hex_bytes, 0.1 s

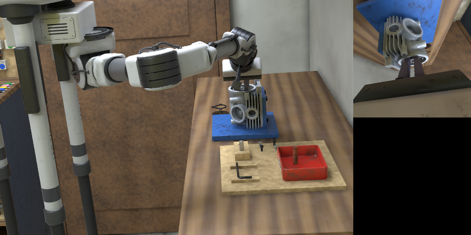R 160 515 1729, 4 78 62, -100 0 7, 11. Base. Camera 657, -3 32 95, 100 8 0

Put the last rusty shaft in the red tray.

7F58007F0800800800EBD800800800
